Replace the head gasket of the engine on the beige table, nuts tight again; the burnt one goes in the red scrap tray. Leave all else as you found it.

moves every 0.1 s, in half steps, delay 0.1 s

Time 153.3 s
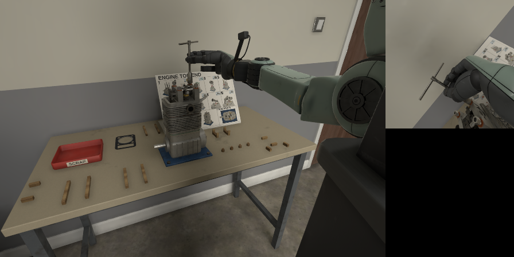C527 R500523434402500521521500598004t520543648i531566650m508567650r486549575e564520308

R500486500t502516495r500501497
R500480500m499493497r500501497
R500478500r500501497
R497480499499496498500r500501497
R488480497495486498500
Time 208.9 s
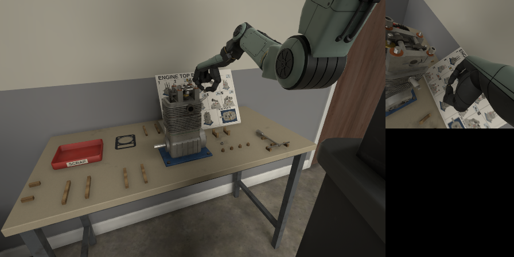C527 R515561454491599512420486558000t522541629i525568631m508554576r486552567e559516349

R546598486494518496500
R547596482494518496500
R546594476493518494500
R546594471493516494500
R547590467493514494500
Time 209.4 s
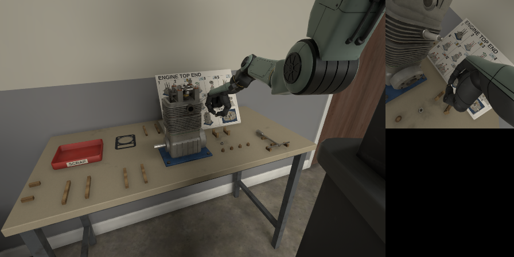C527 R528588450495600505431493572000t522541629i525568631m508554576r486552567e561517345

R543586464493514494500
R534574468496512495500
R526560474498508496500
R513542485498504496500
R504530494
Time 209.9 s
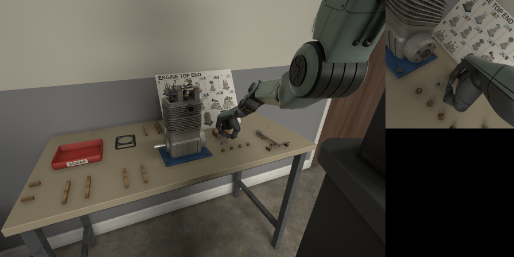C527 R539610442499600500439499580000t522541629i525568631m508554576r486552567e563518342

R500520500
R500514500
hold
R501506497
hold
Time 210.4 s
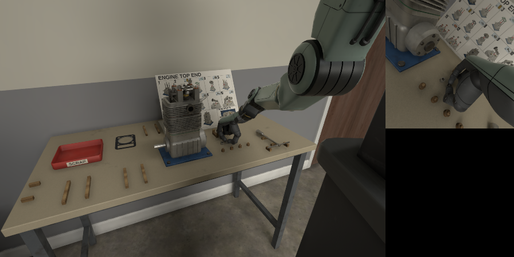C527 R540614441500600500440500580000t522541628i525568631m508554576r486552567e562518344

hold
R500500500
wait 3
R500500500
hold
hold
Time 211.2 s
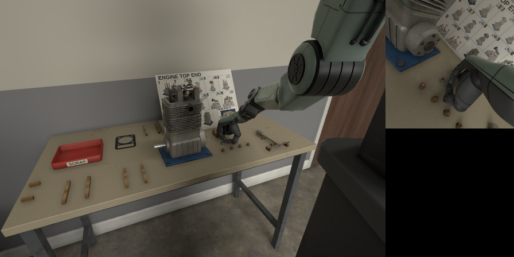C527 R540614441500600500440500580000t523542628i525568631m508554576r486552567e562518344

hold
Rt501503499i500497498
Rt500501500i500499500
Rt500499500i500501500
hold
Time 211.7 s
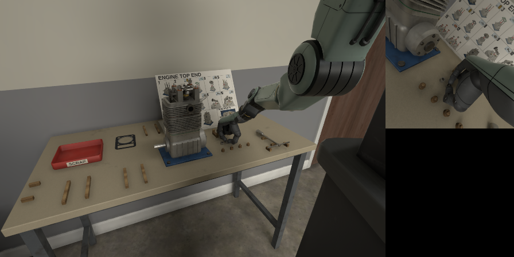C527 R540614441500600500440500580000t523541629i525568631m508554576r486552567e563518344

Rt500498500i500502500
Ri500502500
Rt500496500i500504500m500500501r500500501
Rt500493501i499508500m500499506r500498505
Rt500494500m500500507r500497508
Rt500498500m500500507r500497508
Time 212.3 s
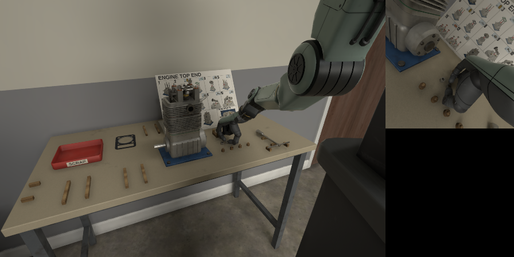C527 R540614441500600500440500580008t522537629i525573631m508553578r486551569e562518344

Rm500500507r500499506
Ri499501499m500499506r500500504
R500498500
R499488498m500500502r500500502
R497474499
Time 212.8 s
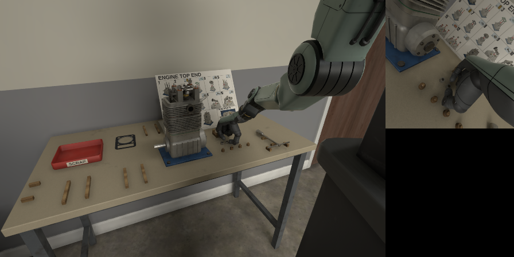C527 R540614441500600500440500580012t522535629i523578630m508552589r486549579e562518344

R490452507
R481432517
R471418528502500499500
R462412532
R459408531502500499500
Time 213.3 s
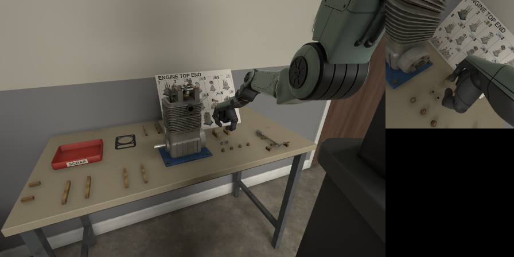C527 R535596446501600501440500580012t522535629i523579630m508553589r486548580e562518340

R460404528504502498500
R459402522504504500500
R460402518503504501500
R462400512503506501500
R464400507504508500500
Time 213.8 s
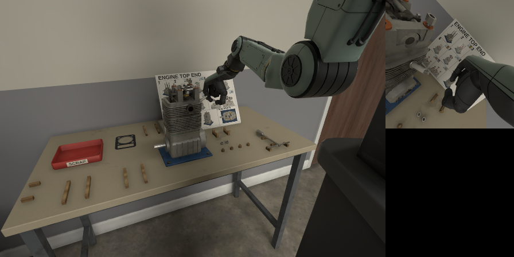C527 R523569452502600505442497582012t522535629i523579630m508553589r486548580e559518343

R466400502504510500500
R465402496503512501500
R462414484501518502500
R459432472496524502500
R451462454492536501500
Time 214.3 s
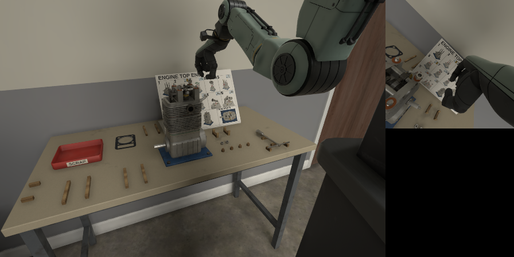C527 R513543450502600508455494589012t522535629i523579630m508553589r486548580e555517344

R445488443488546503500
R448502442490548502500
R459508450495544502500
R475518467496530502500
R489524485498514501500
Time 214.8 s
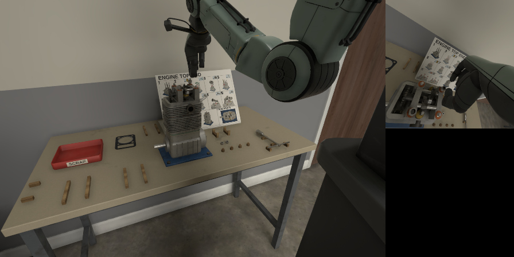C527 R500541436500600500494500600012t522535629i523579630m508553589r486548580e549518340

R498522495
R499516498500500500500
R500508500
hold
hold
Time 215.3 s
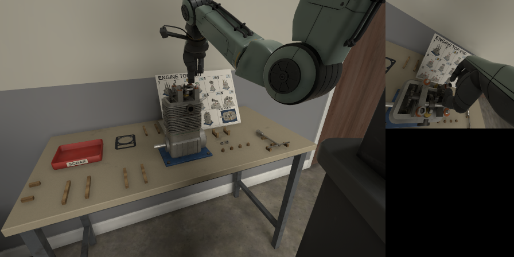C527 R500545435500600500498500600012t522535629i523579630m508553589r486548580e549518338

Rt500503500i501497500
Rt500505500i501495500
hold
Ri500495500
Ri500495500
Rt500501500
